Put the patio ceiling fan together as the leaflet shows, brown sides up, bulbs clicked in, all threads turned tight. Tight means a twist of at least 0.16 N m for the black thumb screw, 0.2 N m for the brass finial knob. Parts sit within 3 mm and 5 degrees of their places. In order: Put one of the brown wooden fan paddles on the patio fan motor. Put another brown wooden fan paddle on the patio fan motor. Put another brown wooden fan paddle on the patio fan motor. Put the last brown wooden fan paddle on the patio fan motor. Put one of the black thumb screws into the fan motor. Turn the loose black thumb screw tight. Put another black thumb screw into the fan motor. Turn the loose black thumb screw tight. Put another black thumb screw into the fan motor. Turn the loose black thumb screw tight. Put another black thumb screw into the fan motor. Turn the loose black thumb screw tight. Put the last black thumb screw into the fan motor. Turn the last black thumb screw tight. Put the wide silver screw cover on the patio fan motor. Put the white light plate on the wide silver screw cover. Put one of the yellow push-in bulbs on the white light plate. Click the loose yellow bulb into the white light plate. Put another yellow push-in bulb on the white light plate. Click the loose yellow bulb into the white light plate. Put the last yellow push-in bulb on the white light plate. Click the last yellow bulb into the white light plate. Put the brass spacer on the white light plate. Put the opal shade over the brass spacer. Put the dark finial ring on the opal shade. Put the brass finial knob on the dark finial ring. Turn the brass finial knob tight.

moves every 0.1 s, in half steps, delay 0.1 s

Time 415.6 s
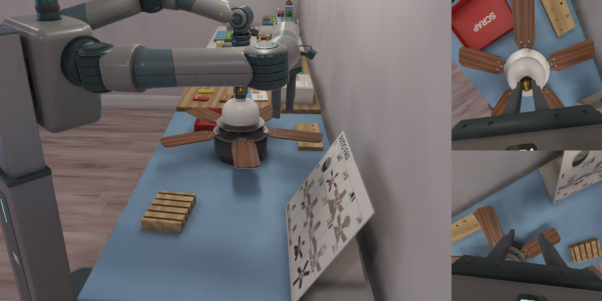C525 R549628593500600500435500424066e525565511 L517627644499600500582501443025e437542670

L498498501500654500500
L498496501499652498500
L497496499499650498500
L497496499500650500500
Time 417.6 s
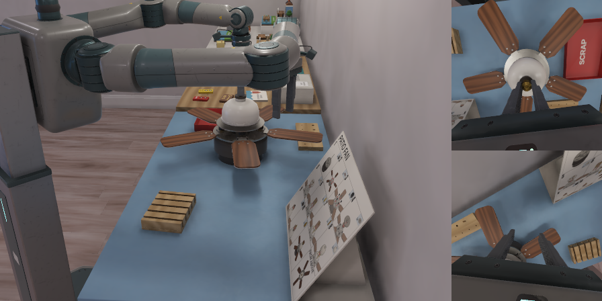C525 R549628593500600500435500424066e525565511 L517627644500600500513500599025e437558676

hold
L495496498500506500500
hold
hold
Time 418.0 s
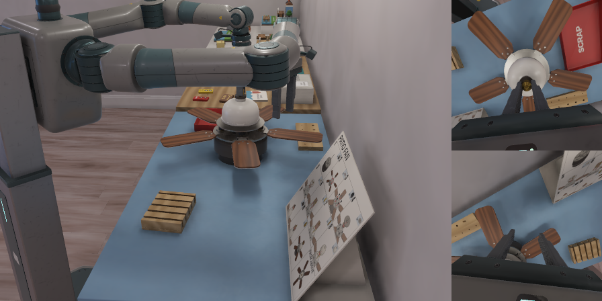C525 R549628593500600500435500424066e525565511 L517627644500600500526500596025e437558676

L496496500500452500510
L496496500500404500500e504490489
L496496500500368500500
L496498500500356500500
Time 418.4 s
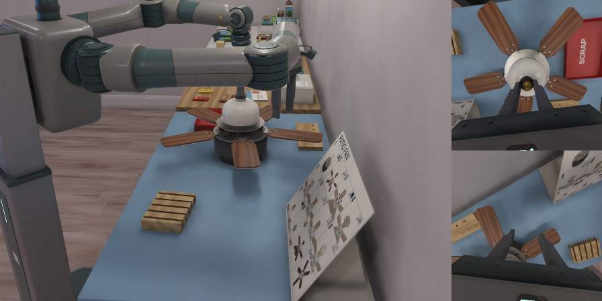C525 R549628593500600500435500424066e525565511 L517626644500600500496500600035e437558676

L498498501500352500500
L498498501500350500500
L496498502500348500500
L496498500500348500500
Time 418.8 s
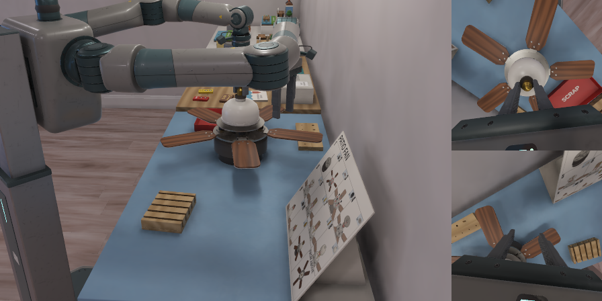C525 R549628593500600500435500424066e525565511 L517627644500600500424500564035e437555675

L496496500500350500500
L496496500499350498500
L496498500499350498500e504482489
L496498500499350498500
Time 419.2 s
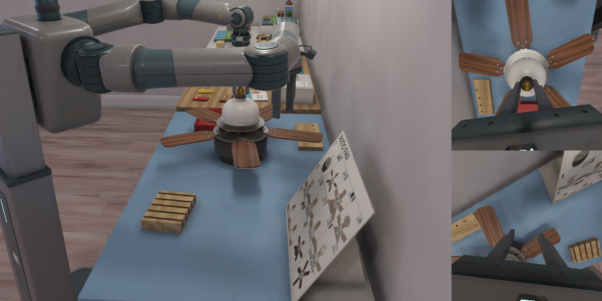C525 R549628593500600500435500424066e525565511 L517626644500600500401500485035e437553675

L496498502500348500500
L498496501500348500500
L496498500500348500500
L496498500500350500500
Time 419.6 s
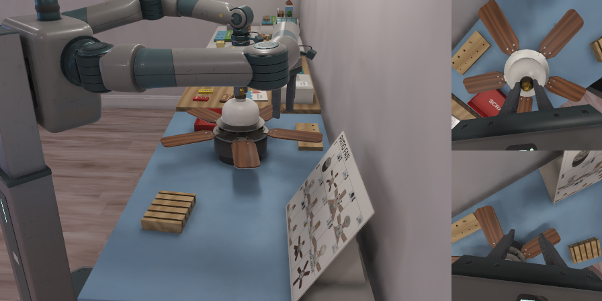C525 R549628593500600500435500424066e525565511 L517626644500600500447500415035e437550673

L496498500500350500500
L496498500500350500500
L496498500500348500500
L497498499500346500500
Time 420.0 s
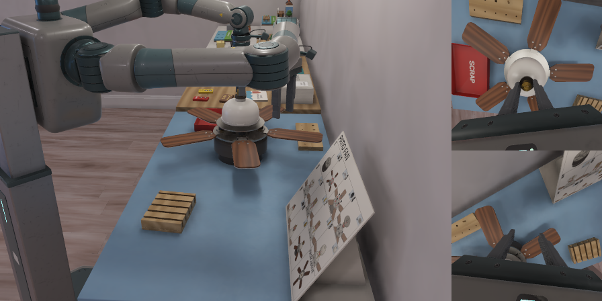C525 R549628593500600500435500424066e525565511 L517627644499600500528500404035e437547672

L497496499502344499500e503480479
L496496500500344500500
L496496500500344500500
L496496502500342500500
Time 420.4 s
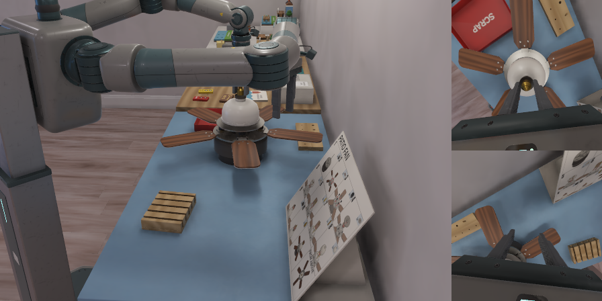C525 R549628593500600500435500424066e525565511 L517626644500600500592500461035e437543670

L498498501500342500500e504478471
L498498501500342500500
L497498499500352500500
L496498500500396500500
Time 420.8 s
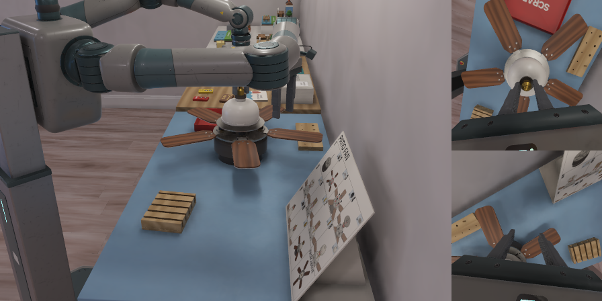C525 R549628593500600500435500424066e525565511 L517627644500600500588500547035e437538667

L496498500500454500465
L496498502500532500500
L496498500500596500500
L496498500500636500500
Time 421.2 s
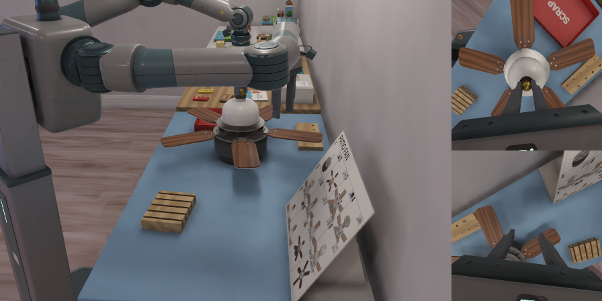C525 R549628593500600500435500424066e525565511 L517627644500600500578500563024e437536665

L496498500500652500500
L496496500500656500500
L496496500500658500500
L496496500500658500500
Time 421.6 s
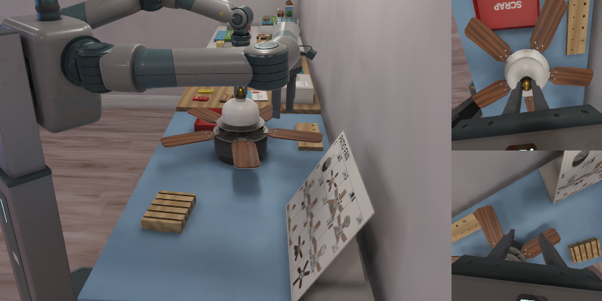C525 R549628593500600500435500424066e525565511 L517627644500600500599500484024e437541669

L497496499500658500500
L497496499500656500500
L497496499500652500500
L497496499500650500500
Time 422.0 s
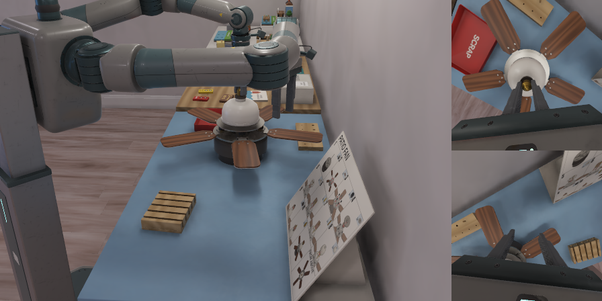C525 R549628593500600500435500424066e525565511 L517627644500600500550500413024e437545672

L497496499500650500500e505524502
L497496499500652500500
L497496499500652500500
L497496499500652500500
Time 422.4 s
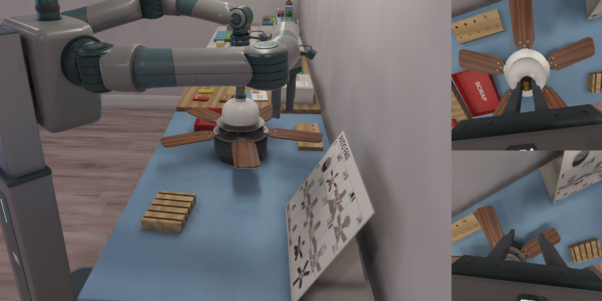C525 R549628593500600500435500424066e525565511 L517627644500600500468500405024e437549673

L497496499500650500500
L497496499500650500500
L496496497500650500500
L496496497500650500500
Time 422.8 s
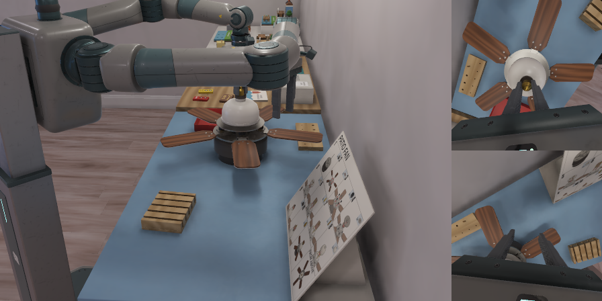C525 R549628593500600500435500424066e525565511 L517627644500600500408500462024e437552675

L496496497500650500500
L496496497500652500500
L496496497500652500500e506512493
L496496497500652500500
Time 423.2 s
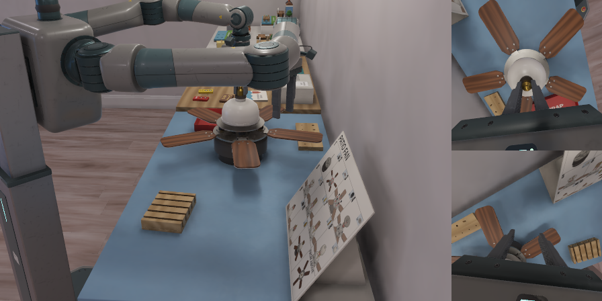C525 R549628593500600500435500424066e525565511 L517627644500600500410500544024e437555676

L496496497500650500500
L496496497500650500500
L495496498500650500500
L495496498500638500500
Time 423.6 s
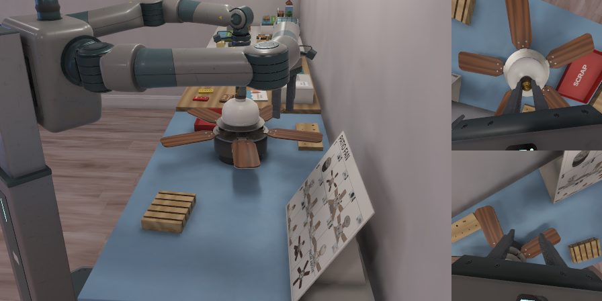C525 R549628593500600500435500424066e525565511 L517627644500600500474500597024e437557676

L495494498500594500500
L495494498500550500500
hold
hold
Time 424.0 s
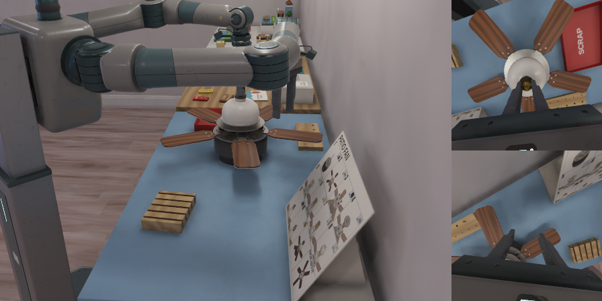C525 R549628593500600500435500424066e525565511 L517627644500600500525500597024e437558676

hold
L496494500500454500511
L496494500500408500500
L496496500500372500500
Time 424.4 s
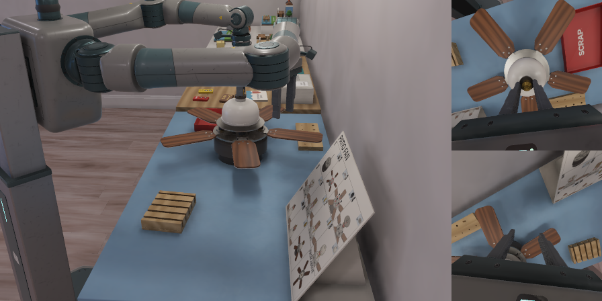C525 R549628593500600500435500424066e525565511 L517626644500600500515500599035e437558676

L496500500500358500500
L498500501500354500500
L496498502500354500500e502488490
L496496500500354500500
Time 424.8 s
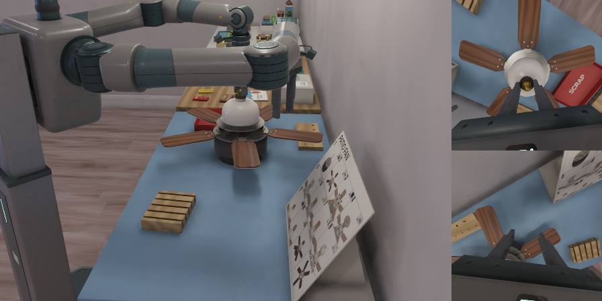C525 R549628593500600500435500424066e525565511 L517627644500600500440500580035e437557676

L496496500499352498500
L496498500499352498500
L496498502500352500500
L498498501500352500500
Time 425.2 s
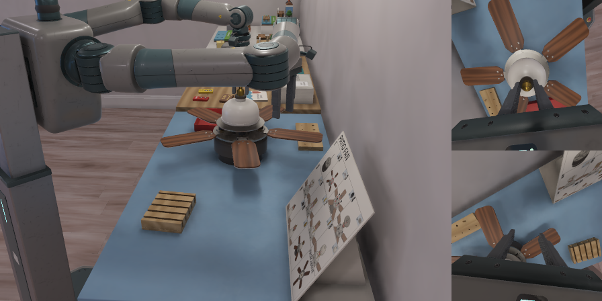C525 R549628593500600500435500424066e525565511 L517626644500600500400500510035e437554675

L497498499500350500500
L496498500500348500500e503484488
L496498500500346500500
L496496502500346500500
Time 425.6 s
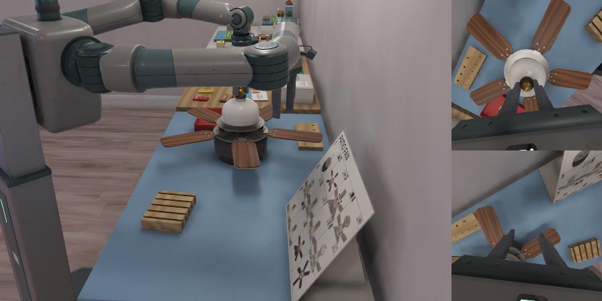C525 R549628593500600500435500424066e525565511 L517627644500600500427500432035e437552674

L496498500500346500500
L496498500500346500500
L497498499502344499500
L496498500502344499500
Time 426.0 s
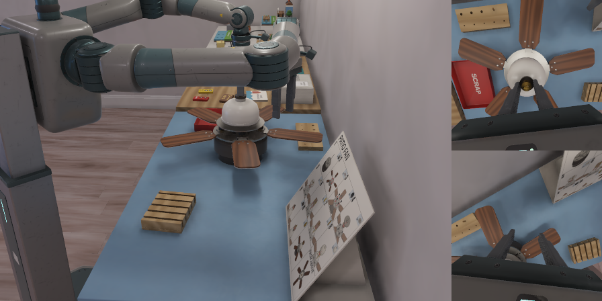C525 R549628593500600500435500424066e525565511 L517627644499600500505500400035e437548673

L496498500502346499500
L496496500500346500500e502480481
L496496500500346500500
L498496501500372500500
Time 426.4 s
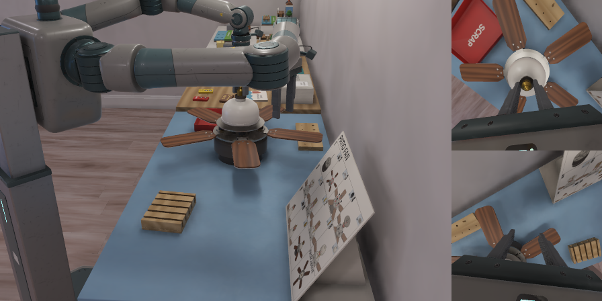C525 R549628593500600500435500424066e525565511 L517627644499600500580501440035e437545671

L498498501500418500500
L498498501500486500465
L496498500499558498500
L498498501499612498500
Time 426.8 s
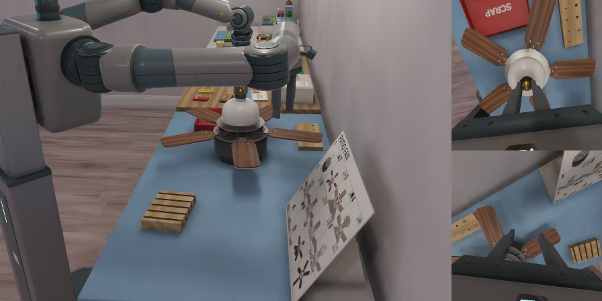C525 R549628593500600500435500424066e525565511 L517626644499600500597501476025e437542669

L498498501499640498500
L498498501499650498500
L498498501499654498500
L497498499499656498500
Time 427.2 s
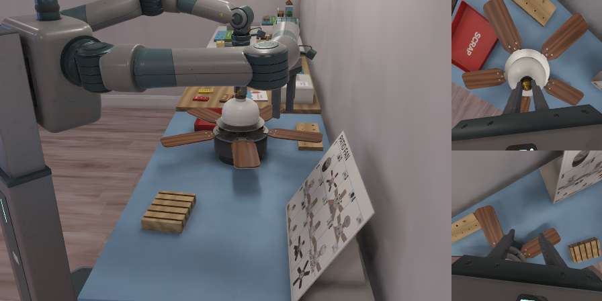C525 R549628593500600500435500424066e525565511 L517626644499600501554501416024e437545671

L497498499499656498500
L497498499497656499500
L497498499497654499500e505520502
L499498498497654499500
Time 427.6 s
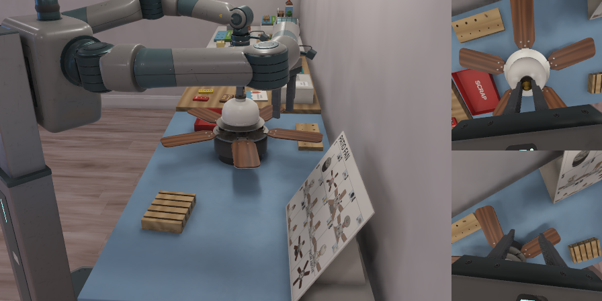C525 R549628593500600500435500424066e525565511 L517627644500600501469501405024e437549673

L499498498498654501500
L497498499498654501500
L496496497498652501500
L496496497498650501500
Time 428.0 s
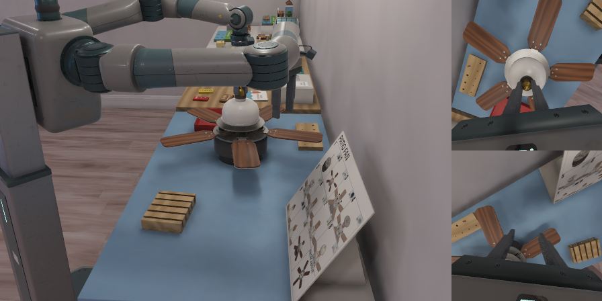C525 R549628593500600500435500424066e525565511 L517627644500600501407501462024e437551674

L496496497498648501500
L496496497498648501500
L496496497499648503500
L496496497500652500500
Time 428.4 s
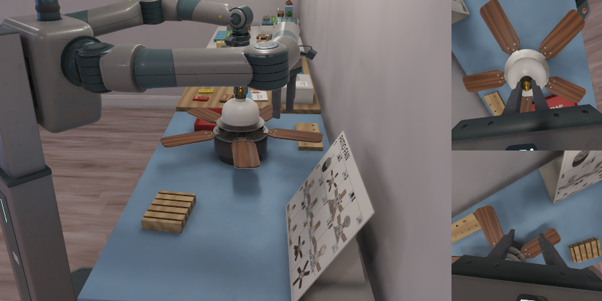C525 R549628593500600500435500424066e525565511 L517627644500600500409500542025e437555676

L496498497501652497500
L497498499499652498500
L497498499499650498500
L497498499500644500500
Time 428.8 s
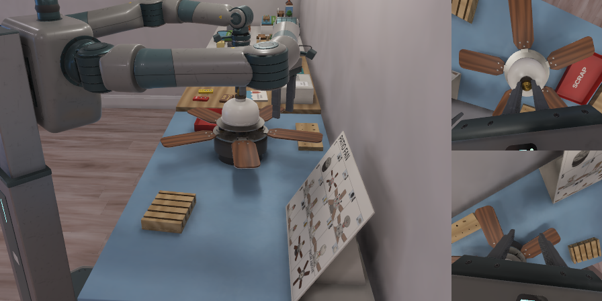C525 R549628593500600500435500424066e525565511 L517626644500600500470500595025e437557676

L496498497500606500500
L495498498500560500500
hold
hold
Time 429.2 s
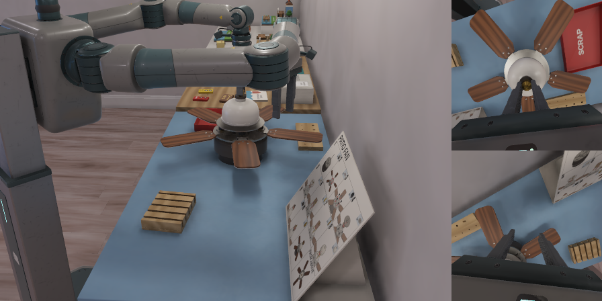C525 R549628593500600500435500424066e525565511 L517626644500600500524500597025e437559676

hold
hold
L496498500500502500526
hold
hold
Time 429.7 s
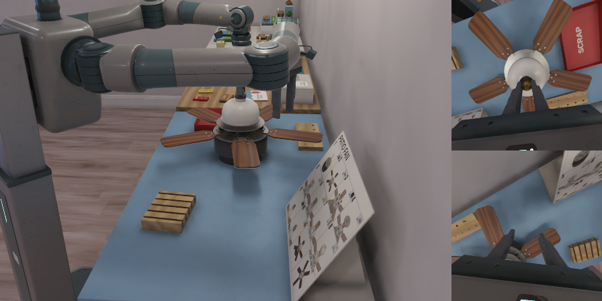C525 R549628593500600500435500424066e525565511 L517626644500600500526500597033e437559676

hold
hold
hold
L497482499
L497454499
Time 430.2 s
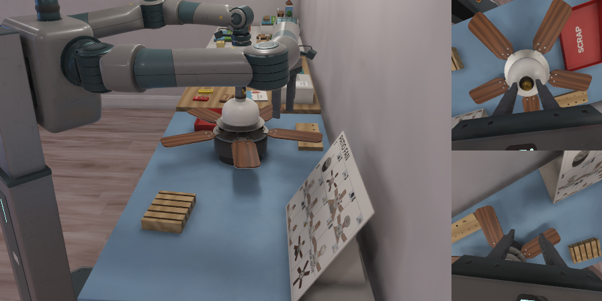C525 R549628593500600500435500424066e525565511 L517626644500600500527500596050e437559676

L488426508499496498500
L471408523499488498500e481446520
L443412547500474500500e457442554
L413432574500458500500
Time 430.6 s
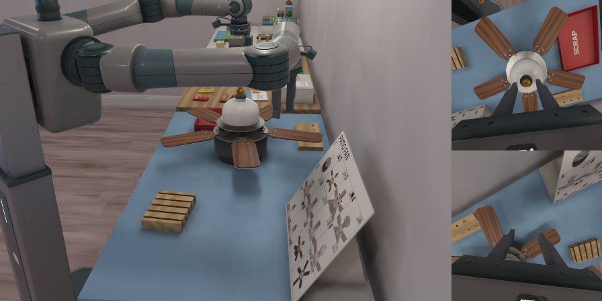C525 R549628593500600500435500424066e525565511 L515615646500600500523500597050e436553677

L390458596500446500500
L378478606498440501500
L373490611498436501500
L371498611499436503500
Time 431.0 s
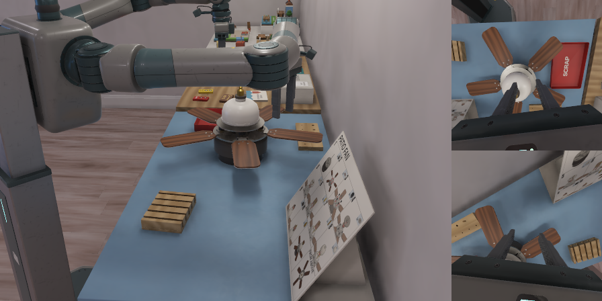C525 R549628593500600500435500424066e525565511 L498608660501600500494500600050e422546694

L372504609499436503500e381492600
L374508608499436503500
L385510598499442503500
L405508580499454503500
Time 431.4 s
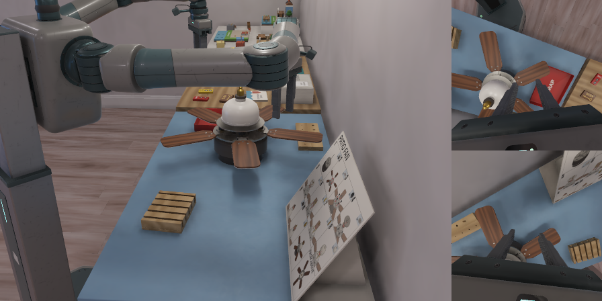C525 R549628593500600500435500424066e525565511 L478609678501600500459500591050e402544712

L433506554501468502500
L463504529
hold
hold
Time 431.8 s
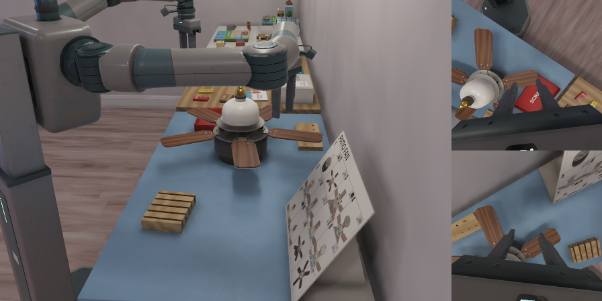C525 R549628593500600500435500424066e525565511 L468610687500600500443500582050e389544720

hold
hold
hold
hold
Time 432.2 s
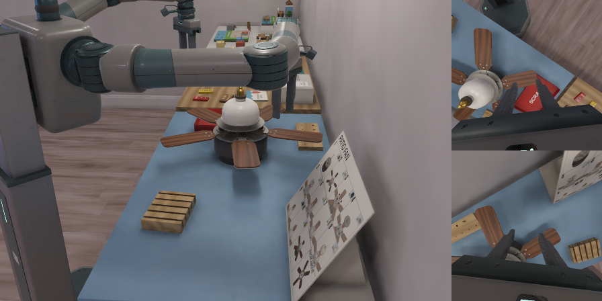C525 R549628593500600500435500424066e525565511 L468610687500600500443500582050e389544720

L496498502
hold
hold
hold
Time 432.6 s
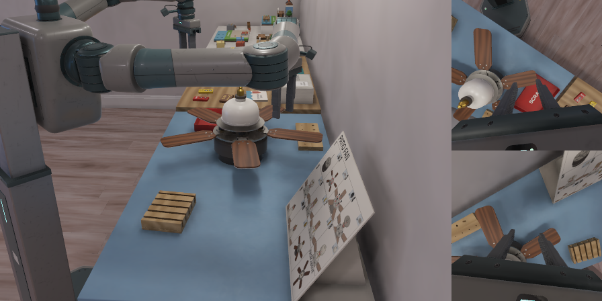C525 R549628593500600500435500424066e525565511 L467610687500600500443500582050e389544720

done
